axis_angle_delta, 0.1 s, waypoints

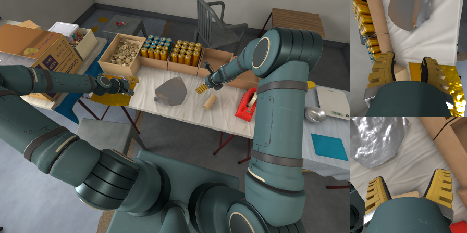R 638 10 99, 29 43 -86, 90 -43 9, 80. L 501 375 121, 65 -29 -70, -64 28 -72, 53. Camera 72 18 743, 45 13 -89, 28 -96 0

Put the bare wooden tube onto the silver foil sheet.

right position: -0.7 -0.6 -0.2; rotation: 0.15 0.06 -0.99 9.7; gripper: 7.9
left position: 0.0 0.0 0.0; gripper: 5.2
